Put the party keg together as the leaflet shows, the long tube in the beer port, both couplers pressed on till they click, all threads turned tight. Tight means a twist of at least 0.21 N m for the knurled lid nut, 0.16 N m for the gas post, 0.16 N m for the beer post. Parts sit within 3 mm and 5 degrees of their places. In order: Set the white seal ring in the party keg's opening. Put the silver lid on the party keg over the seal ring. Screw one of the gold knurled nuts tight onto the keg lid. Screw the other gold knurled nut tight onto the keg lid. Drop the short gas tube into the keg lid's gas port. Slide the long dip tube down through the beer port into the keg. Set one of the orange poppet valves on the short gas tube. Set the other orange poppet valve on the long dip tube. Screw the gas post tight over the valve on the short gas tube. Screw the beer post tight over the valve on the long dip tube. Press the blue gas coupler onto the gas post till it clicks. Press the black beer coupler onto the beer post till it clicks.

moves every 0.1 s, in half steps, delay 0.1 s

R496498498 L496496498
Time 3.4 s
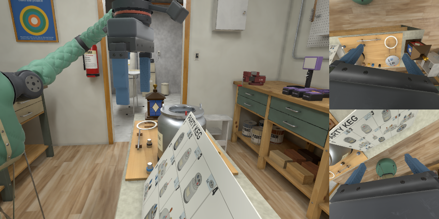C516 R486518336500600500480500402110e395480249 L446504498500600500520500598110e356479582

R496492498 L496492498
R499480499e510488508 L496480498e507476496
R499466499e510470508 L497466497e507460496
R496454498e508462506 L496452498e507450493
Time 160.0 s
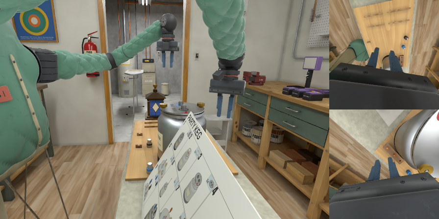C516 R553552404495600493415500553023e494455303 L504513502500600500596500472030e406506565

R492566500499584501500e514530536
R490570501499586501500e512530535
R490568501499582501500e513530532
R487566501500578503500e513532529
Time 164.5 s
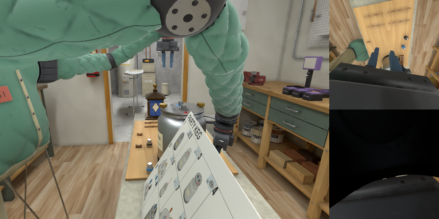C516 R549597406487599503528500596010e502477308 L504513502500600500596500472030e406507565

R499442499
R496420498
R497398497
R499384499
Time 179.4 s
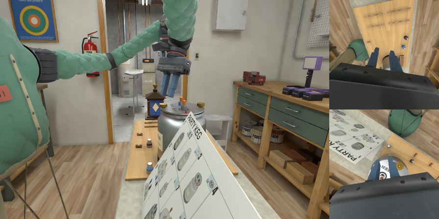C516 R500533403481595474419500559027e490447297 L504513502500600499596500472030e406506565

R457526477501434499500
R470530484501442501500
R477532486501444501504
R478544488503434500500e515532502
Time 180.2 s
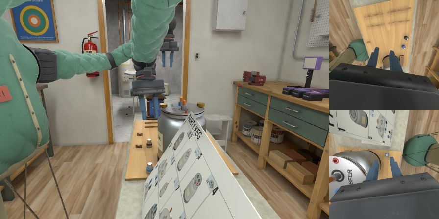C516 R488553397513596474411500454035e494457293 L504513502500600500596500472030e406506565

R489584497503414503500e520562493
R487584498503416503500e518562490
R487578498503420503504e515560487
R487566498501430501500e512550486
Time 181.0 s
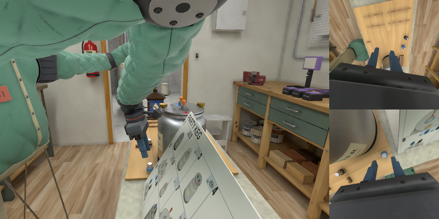C516 R484585397525597498494500400039e499477288 L504513502500600500596500472030e406506565

R497518497
R497508500
hold
hold
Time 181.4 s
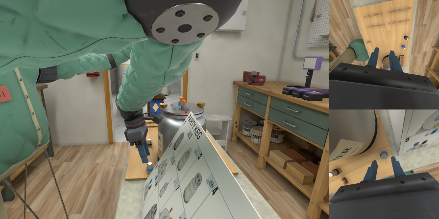C516 R484589397525597499497500400039e500481288 L504513502500600499596500472030e406506565

hold
R500504497
R504514499
R507526499
R509534498
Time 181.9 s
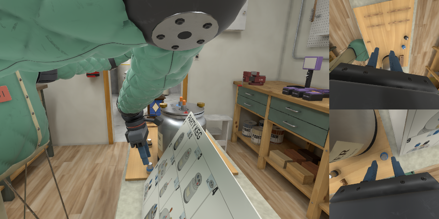C516 R485591397525597499497500400039e500482288 L504513502500600500596500472030e406506565

R507536499
R507530499
R503520497
R500512497
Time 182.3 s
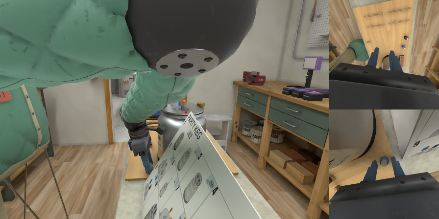C516 R487599397525597499497500400039e501488289 L504513502500600500596500472030e406506565

R499504499
R499500499
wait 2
R499496499500500500460
hold
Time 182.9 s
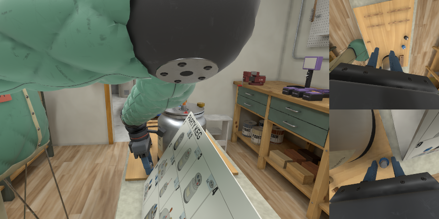C516 R487601397525597499497500400039e502489289 L504513502500600499596500472030e406506565

R499498499
hold
hold
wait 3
R499486499
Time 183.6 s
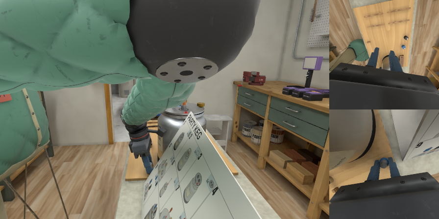C516 R487600397525597499497500400025e502489289 L504513502500600499596500472030e406506565

R499468499e497480500
R501442501500490500500e492460497
R503418506500478500500e488448484
R505398509500470500500e483436475
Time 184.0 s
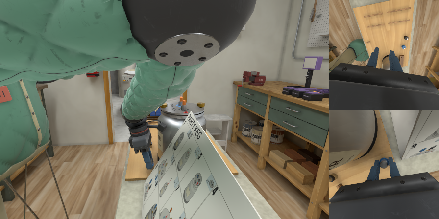C516 R488594397525597500500500400025e501483288 L504513502500600500596500472030e406507565

R508384509500462500500e476426473
R509376510500458500500e473430467
R509378510500460500500e473442467
R508380512500460500500e475450469
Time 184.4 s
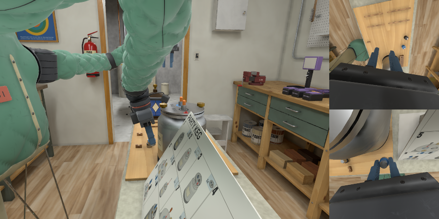C516 R490569400524597506527499404025e495467281 L504513502500600499596500472030e406507565

R509380513501458501500e476458470
R515380519500454500500e481466476
R523390525500452500500e489482488
R535408539500454500500e501498507
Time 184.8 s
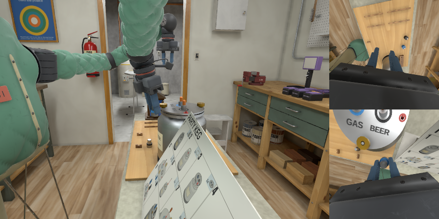C516 R493543403521597514557500418025e489456274 L504513502500600499596500472030e406506565

R548430551500456500500e514514528
R560458564500458500500e526528547
R567480569501462499500e532538560
R561494561501468499500e530540560
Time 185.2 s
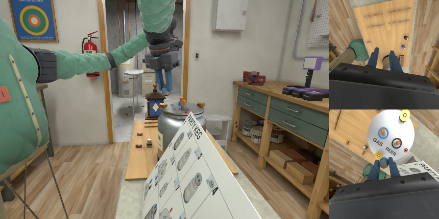C516 R503528414514597520582500442025e490456278 L504513502500600500596500472030e406507565

R550498549501474499500e524536551
R535506536501480499500
R520514519500488497500
R510518508
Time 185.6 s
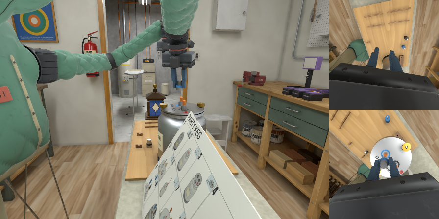C516 R515528426509597523592500460025e495463288 L504513502500600500596500472030e406507565

R501516501
hold
R497500497
hold
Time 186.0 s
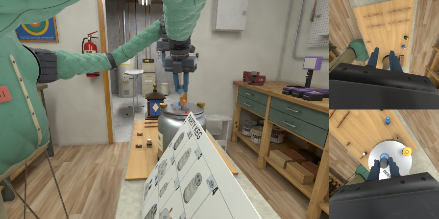C516 R517532427510597523593500462025e496465289 L504513502500600500596500472030e406507565

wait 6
R496502498
R496508498
R496508498
R497508500
